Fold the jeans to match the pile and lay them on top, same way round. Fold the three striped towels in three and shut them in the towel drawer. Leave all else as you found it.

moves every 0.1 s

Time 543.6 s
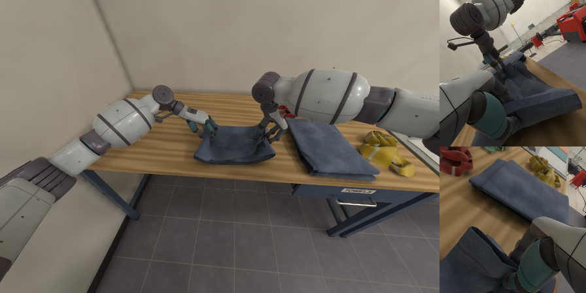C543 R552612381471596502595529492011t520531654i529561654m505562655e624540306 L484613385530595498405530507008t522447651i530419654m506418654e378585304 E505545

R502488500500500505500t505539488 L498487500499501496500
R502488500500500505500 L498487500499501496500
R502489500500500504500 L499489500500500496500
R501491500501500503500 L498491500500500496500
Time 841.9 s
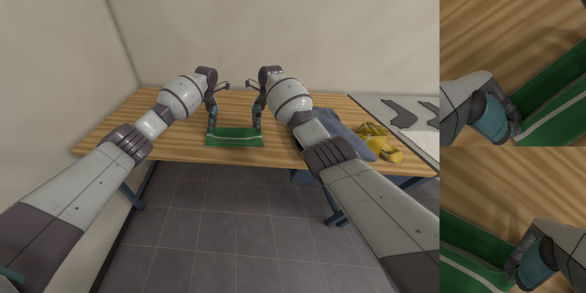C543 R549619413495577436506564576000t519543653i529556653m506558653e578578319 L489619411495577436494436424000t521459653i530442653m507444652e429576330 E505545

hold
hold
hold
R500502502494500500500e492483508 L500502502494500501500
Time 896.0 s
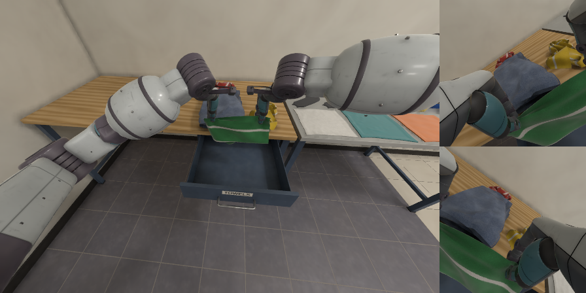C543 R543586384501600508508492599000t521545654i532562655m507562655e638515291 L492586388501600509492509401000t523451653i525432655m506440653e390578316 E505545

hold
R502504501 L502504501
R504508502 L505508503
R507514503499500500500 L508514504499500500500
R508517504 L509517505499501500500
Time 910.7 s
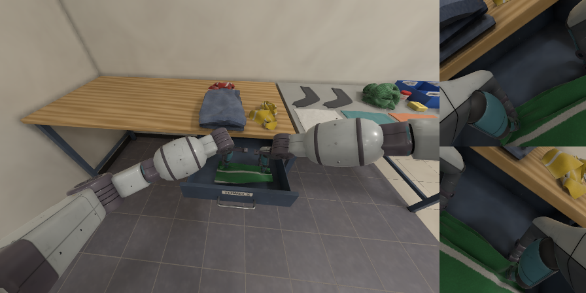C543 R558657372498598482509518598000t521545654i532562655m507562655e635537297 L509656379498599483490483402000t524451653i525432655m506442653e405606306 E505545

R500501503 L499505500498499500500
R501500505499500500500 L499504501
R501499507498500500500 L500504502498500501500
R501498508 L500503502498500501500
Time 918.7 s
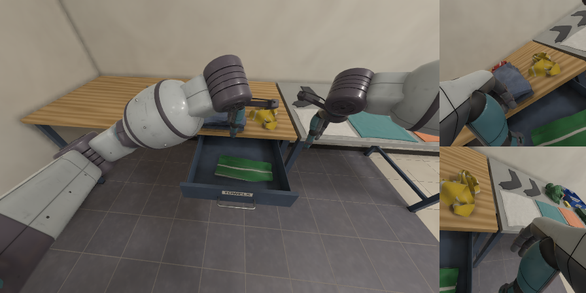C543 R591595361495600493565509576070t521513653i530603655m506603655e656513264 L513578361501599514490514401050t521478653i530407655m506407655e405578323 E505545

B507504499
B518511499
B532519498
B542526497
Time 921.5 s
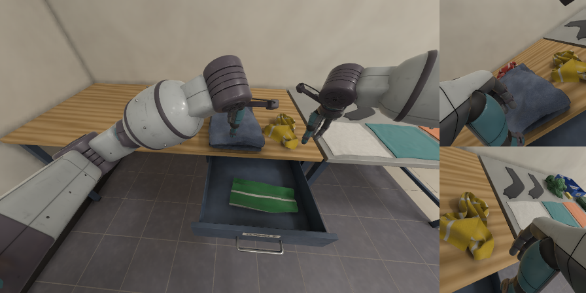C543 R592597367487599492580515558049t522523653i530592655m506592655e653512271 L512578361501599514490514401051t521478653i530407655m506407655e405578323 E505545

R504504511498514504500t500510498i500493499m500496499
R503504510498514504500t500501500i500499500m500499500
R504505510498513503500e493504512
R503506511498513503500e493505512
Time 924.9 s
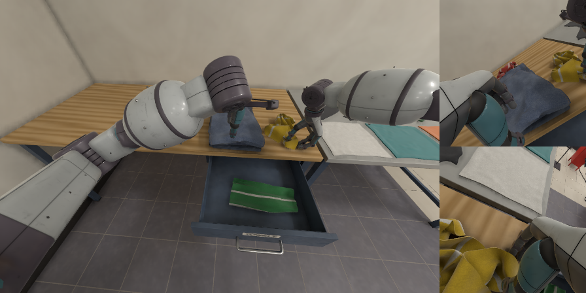C543 R594621386459591511588542478045t522525653i530590655m506591654e641525290 L512578361501599514490514401051t521478653i530407655m506407655e405579323 E505545

R490499503
R493500502
hold
R499501500
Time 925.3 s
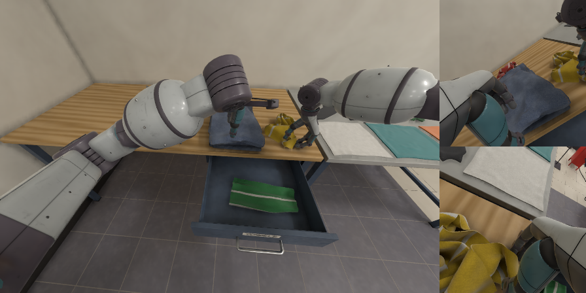C543 R590620387459591511588542478045t522525653i530590655m506591654e639525291 L512578361501599514490514401051t521478653i530407655m506407655e405578323 E505545

hold
hold
R501500501499500500500
R501500503
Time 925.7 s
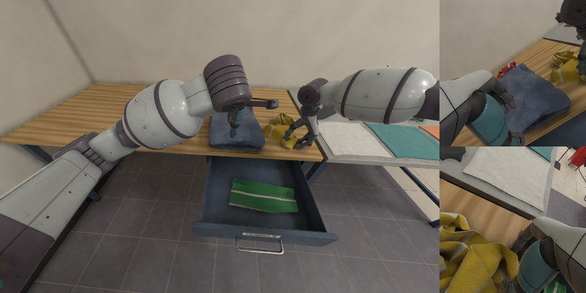C543 R590620388459591510588542477045t522525653i530590655m506591654e639525292 L512578361501599514490514401051t521478653i530407655m506407655e405578323 E505545

R502501504
R502501505
R501501504500501500500
R498500503
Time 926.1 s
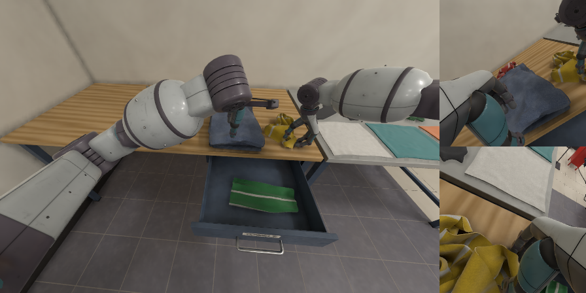C543 R591621389459591510588542477045t522525653i530590655m506591654e638526293 L512578361501599514490514401051t521478653i530407655m506407655e405578323 E505545

R496500502
R495500502
R495500501
R496500500
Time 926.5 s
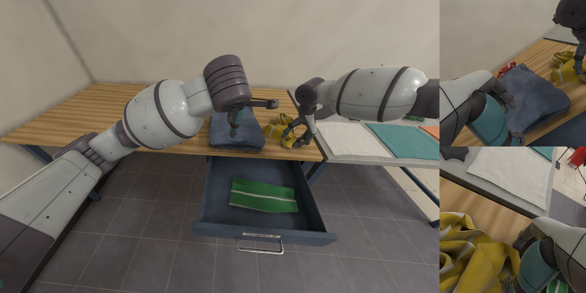C543 R589621390459591510588542476045t522525653i530590655m506591654e637526294 L512578361501599514490514401051t521478653i530407655m506407655e405578323 E505545

R498500500
hold
hold
R499500500499499497500t500501500i500498500m500499500
R499501500499499494500t500505500i500495500m500495500
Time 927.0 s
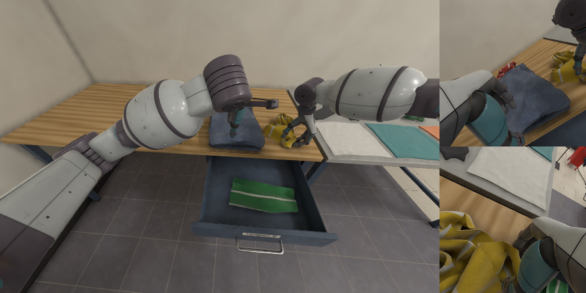C543 R588621390460591510588541477045t521525653i530590655m506590654e636525295 L512578361501599514490514401051t521478653i530407655m506407655e405578323 E505545

R498501501499500492500i500494500
R499502501498500492500t500505500i500494500m500495500
R499502500498500492500t500505500i500494500m500495500
R500502500498500492500t500505500i500494500m500495500
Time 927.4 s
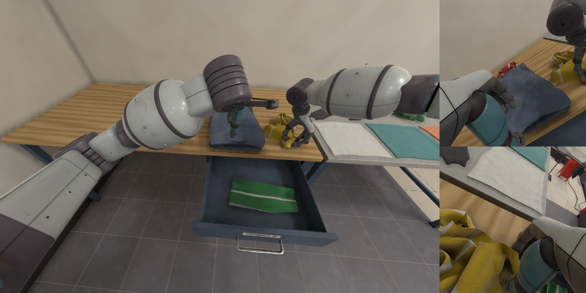C543 R588622390471595507592530476032t522531654i530582655m506584655e632524299 L512578361501599514490514401051t521478653i530407655m506407655e405578323 E505545

R500501500498500493500t500505500i500494500m500495500
R499501500498500493500t500505500i500494500m500495500e490502509
R500501500t500505500i500494500m500495500
R501501500t500505500i500494500m500495500
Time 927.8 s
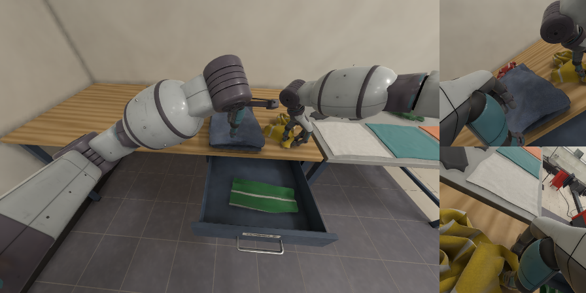C543 R589622390480598505595521476019t522537654i530575655m506578655e628524302 L513578361501599514490514401051t521478653i530407655m506407655e405578323 E505545

R503501499t499505500i500494500m500495500
Rt499505500i500494500m500495500
R502501499t500506500i500493500m500495500
Rt500506500i500493500m500495500
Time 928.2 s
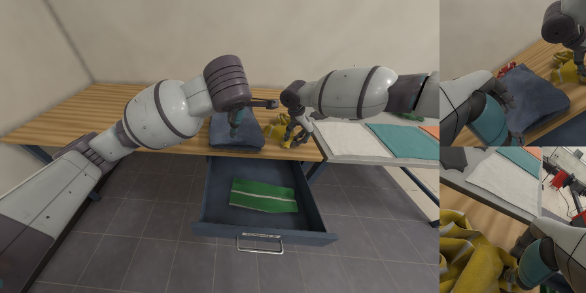C543 R589623390480598505595521476006t521543654i530568655m506572655e628524302 L512578361501599514490514401051t521478653i530407655m506407655e405578323 E505545

R502501499t500506500i500493499m500495500
R502501499t500506500m500494500
Rt500507500i500496499m500494500
R501500500t500506499m500494500
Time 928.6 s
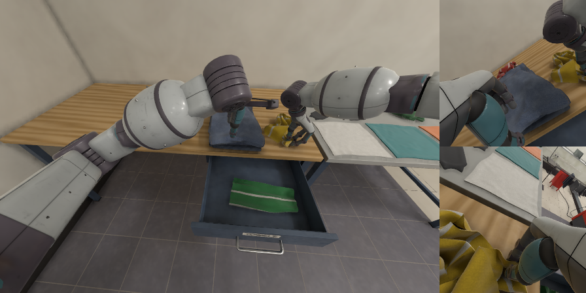C543 R590623389480598505595521476000t521547655i530565656m506565655e629524301 L512578361501599514490514401051t521478653i530407655m506407655e405578323 E505545

R501500500t501510497i500492497m500498498
Rt502522492i499485494m501494496
Rt503532487i498479491m501491495
Rt504536485i498478490m501490495
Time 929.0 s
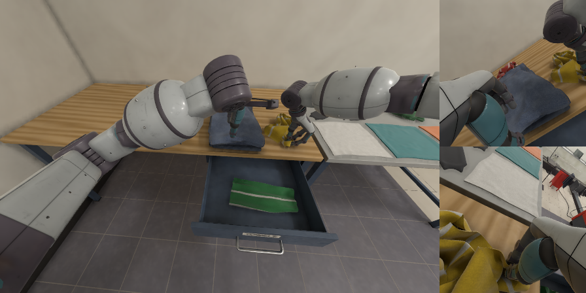C543 R590623389480598505595521476000t521547655i531561654m506563654e629524301 L512578361501599514490514401051t521478653i530407655m506407655e405578323 E505545

hold
Ri495482492
hold
Ri497480491
hold
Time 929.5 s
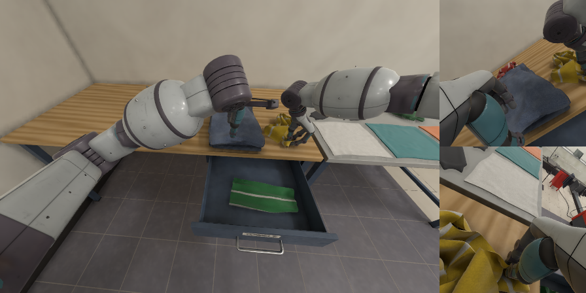C543 R590623389480598505595521476000t520548654i531561654m506563654e629524301 L512578361501599514490514401051t521478653i530407655m506407655e405578323 E505545

hold
hold
R502496500500497499500
R505492501500494498500
R509487502500490497500
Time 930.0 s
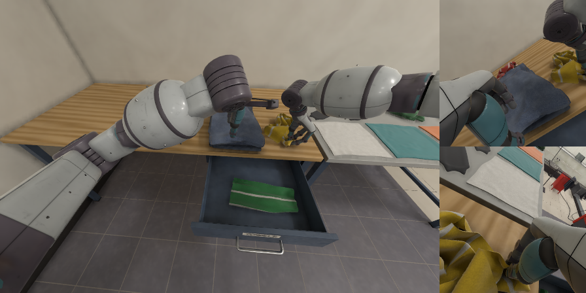C543 R591621389481598504596520480000t519548654i530561654m506563654e630523300 L512578361501599514490514401051t521478653i530407655m506407655e405578323 E505545

R511485502500488496500
R511484502499486496500
R510485502499486496500
R509488502500486496500
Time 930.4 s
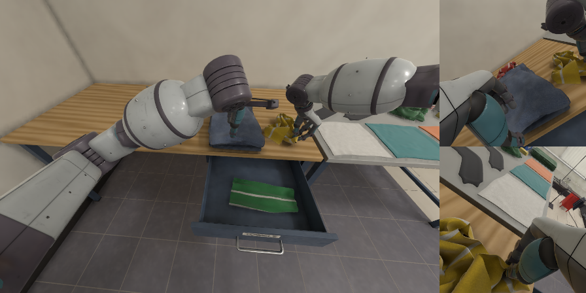C543 R596615390486599500599514498000t519548654i530561654m506563654e632518298 L512578361501599514490514401051t521478653i530407655m506407655e405578323 E505545

R508489502501486497500
R508490502502486497500
R509491503502486497500
R507491503501486498500
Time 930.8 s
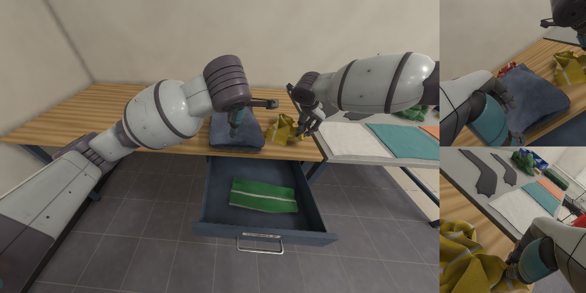C543 R600611391491600499598509519000t519548654i530561654m506563654e635514294 L512578361501599514490514401051t521478653i530407655m506407655e405578323 E505545

R507492503501486498500
R507492503501486497500e511499488
R506493503501486497500e509499490
R506493503501486498500e509497489
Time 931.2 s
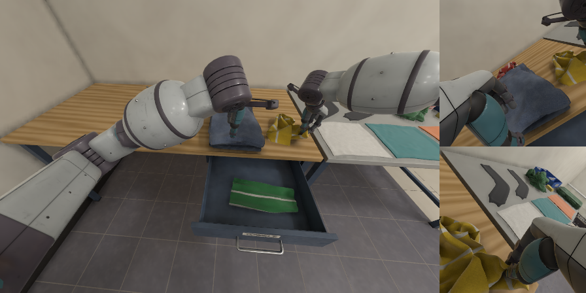C543 R603608393495600498592505539000t519548654i530561654m506563654e638513290 L512578361501599514490514401051t521478653i530407655m506407655e405579323 E505545

R506493503502486498500
R506493503502486497500
R506493503502486497500
R506493502501486498500
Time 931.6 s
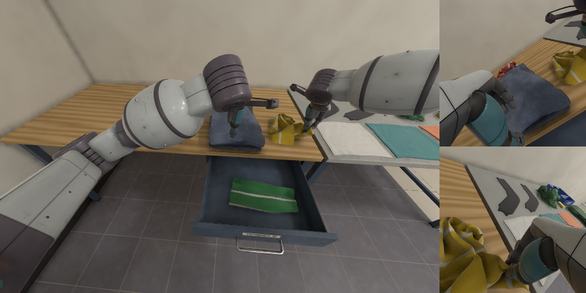C543 R605604394499600500583502555000t519548654i530561654m506563654e642511285 L512578361501599514490514401051t521478653i530407655m506407655e405578323 E505545

R507494502501486499500
R508493502502487501500
R508493502502486503500
R507493502502486504500
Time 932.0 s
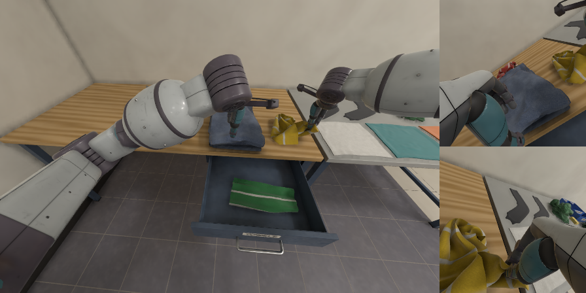C543 R609601395498600501569500573000t519548654i530561654m506563654e647511279 L512578361501599514490514401051t521478653i530407655m506407655e405578323 E505545

R507494502502486504500
R507494502503486503500
R508493502503486503500
R507493502502486504500e512508483
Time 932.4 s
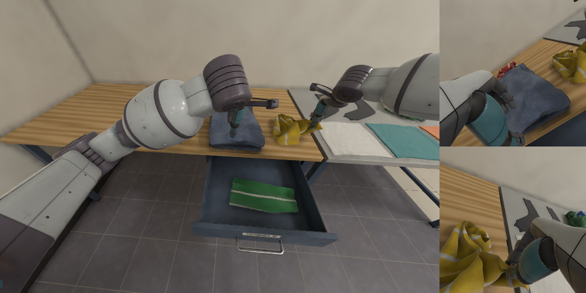C543 R611599396494600503552500585000t519548654i530561654m506563654e652512272 L512578361501599514490514401051t521478653i530407655m506407655e405578323 E505545

R507494502502487504500
R507495502502487504500
R508495501502486504500
R507494502502486504500
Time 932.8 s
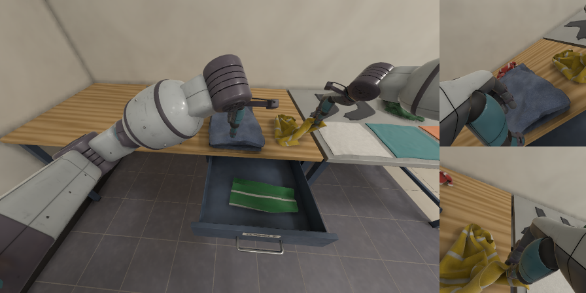C543 R614596397488599504534501594000t519548654i530560654m506563654e656515266 L512578361501599514490514401051t521478653i530407655m506407655e405578323 E505545

R507494502502487504500
R506496501501489503500
R504497501501492502500
R502498501501496501500
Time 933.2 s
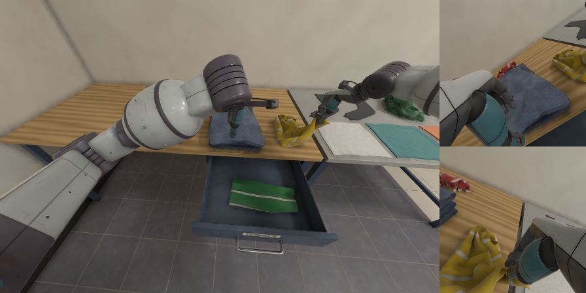C543 R616594397484599503519500598000t519548654i530560654m506563654e657516263 L512578361501599514490514401051t521478653i530407655m506407655e405578323 E505545

hold
hold
hold
hold
R498499495
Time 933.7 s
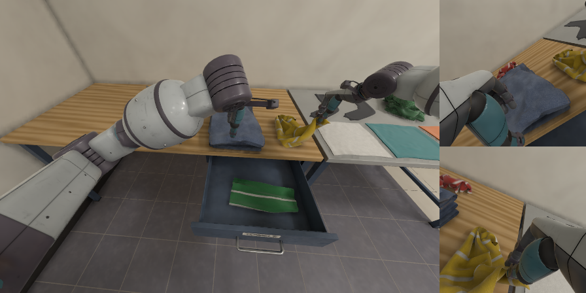C543 R616594398483599504517499599000t519548654i530560654m506563654e658517263 L512578361501599514490514401051t521478653i530407655m506407655e405578323 E505545

R495497489500502500500
R491495482500504500500
R488493478499505499500
R487492476499506499500
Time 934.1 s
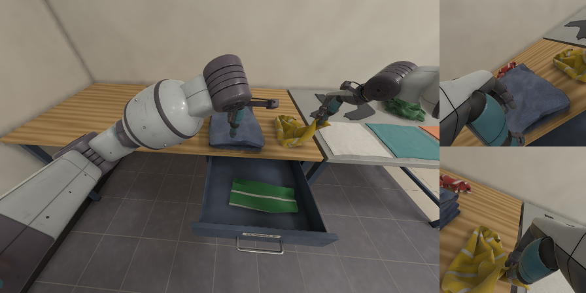C543 R613592391484599504522499598000t519548654i530560654m506563654e660516258 L512578361501599514490514401051t521478653i530407655m506407655e405578323 E505545

R486491477499506499500
R485491478499505499500e505500488
R485490479499505499500
R485490480499506499500
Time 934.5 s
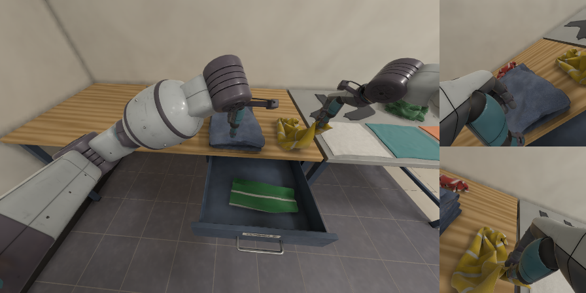C543 R607589381486599505530499595000t519548654i530560654m506563654e662515253 L512578361501599514490514401051t521478653i530407655m506407655e405578323 E505545

R484489481499507499500
R483489482498507498500
R482488483498508498500
R481487484498508498500
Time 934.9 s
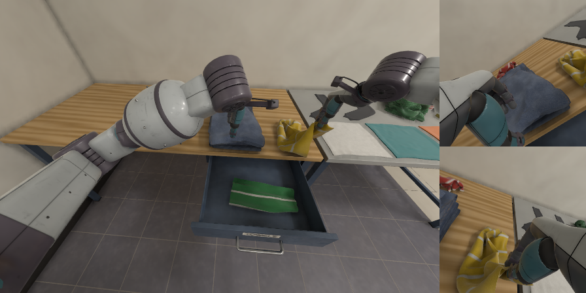C543 R600584374488599506541500591000t519548654i530561654m506563654e662513252 L512578361501599514490514401051t521478653i530407655m506407655e405578323 E505545

R481486484498509498500
R481485484498509499500
R481484485499508499500e494490508
R483483486498508498500e493489510
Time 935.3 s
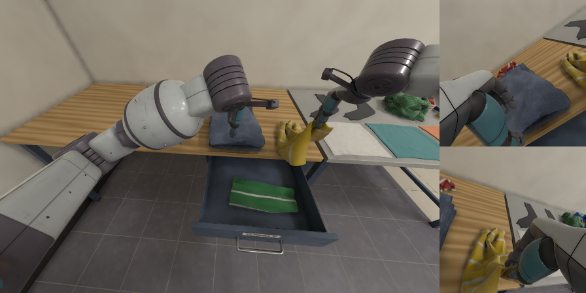C543 R592577367491599506552500585000t519548654i530561654m506564654e660508254 L512578361501599514490514401051t521478653i530407655m506407655e405578323 E505545

R484483487497508497500e491486513
R485481488497508497500
R486479489497508497500
R488478489497508497500
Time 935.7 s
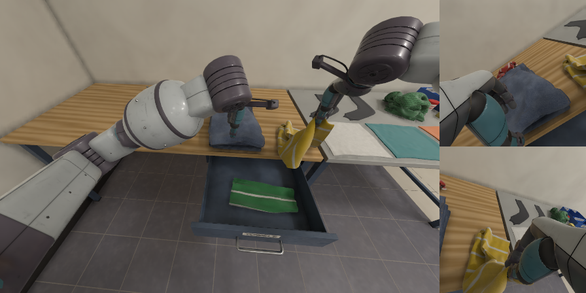C543 R586569361495600504562500579000t519548654i530561654m506564654e656502258 L512578361501599514490514401051t521478653i530407655m506407655e405579323 E505545

R489478490496508497500
R491480493497507497500
R493485495497505497500
R496492497
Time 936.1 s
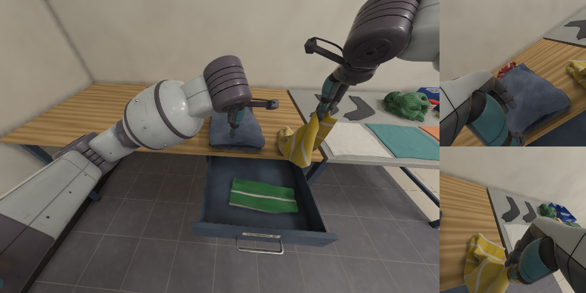C543 R583561358499600501569500572000t519548654i530561654m506564654e652495262 L513578361501599514490514401051t521478653i530407655m506407655e405579323 E505545

hold
hold
hold
hold
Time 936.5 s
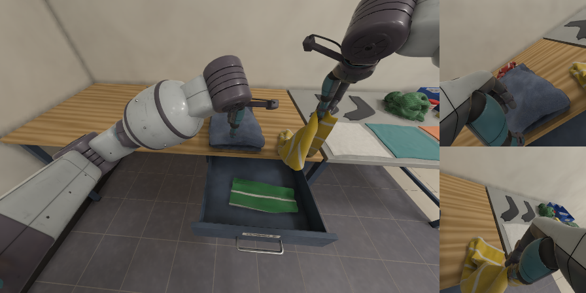C543 R583561357500600500570500572000t519548654i530561654m506564654e651494263 L512578361501599514490514401051t521478653i530407655m506407655e405578323 E505545

hold
hold
hold
hold
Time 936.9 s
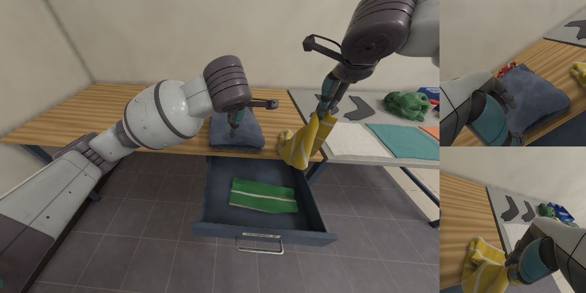C543 R583561357500600500570500572000t519548654i530561654m506564654e651494263 L512578361501599514490514401051t521478653i530407655m506407655e405578323 E505545

hold
hold
hold
hold
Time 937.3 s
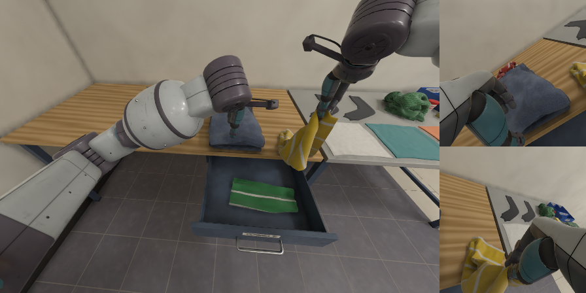C543 R583561357500600500570500572000t519548654i530561654m506564654e651494263 L512578361501599514490514401051t521478653i530407655m506407655e405578323 E505545

hold
hold
hold
hold
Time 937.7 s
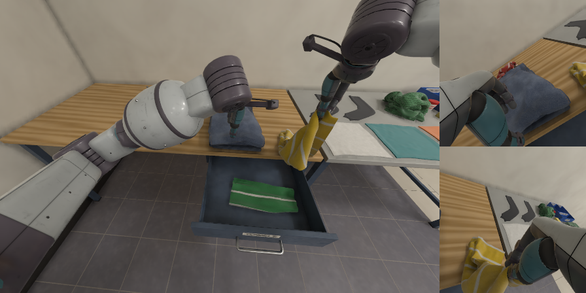C543 R583561357500600500570500572000t519548654i530561654m506564654e651494263 L512578361501599514490514401051t521478653i530407655m506407655e405578323 E505545

hold
hold
hold
hold
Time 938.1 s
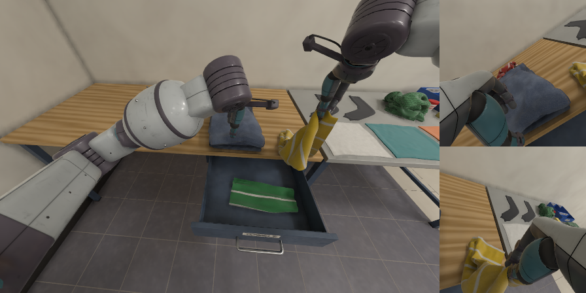C543 R583561357500600500570500572000t519548654i530561654m506564654e651494263 L512578361501599514490514401051t521478653i530407655m506407655e405578323 E505545

hold
hold
hold
hold
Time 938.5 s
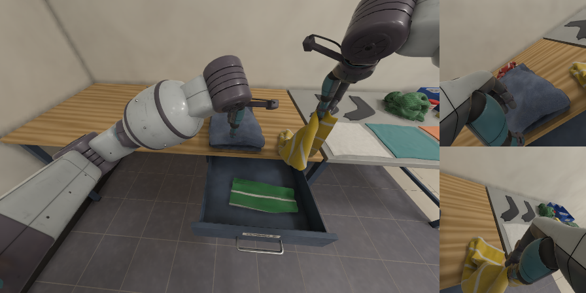C543 R583561357500600500570500572000t519548654i530561654m506564654e651494263 L512578361501599514490514401051t521478653i530407655m506407655e405578323 E505545

hold
hold
hold
hold
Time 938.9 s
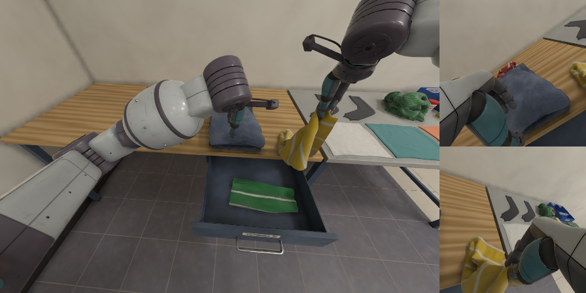C543 R583561357500600500570500572000t519548654i530561654m506564654e651494263 L512578361501599514490514401051t521478653i530407655m506407655e405578323 E505545

hold
hold
hold
hold
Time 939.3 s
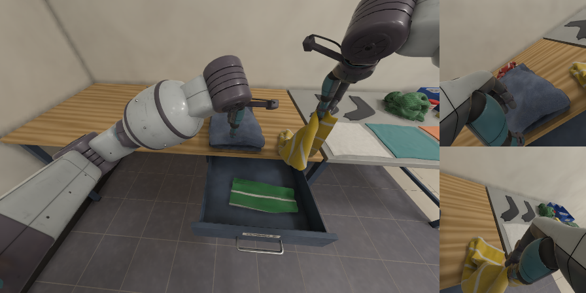C543 R583561357500600500570500572000t519548654i530561654m506564654e651494263 L512578361501599514490514401051t521478653i530407655m506407655e405578323 E505545

hold
hold
hold
hold
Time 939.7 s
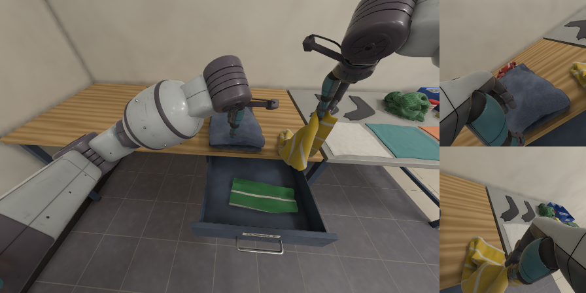C543 R583561357500600500570500572000t519548654i530561654m506564654e651494263 L512578361501599514490514401051t521478653i530407655m506407655e405578323 E505545

hold
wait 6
R501493503501500500500 L498500499
R502484507502499500500e500499499 L496500499
R502474510503499499500e499496499 L493500498501500500500
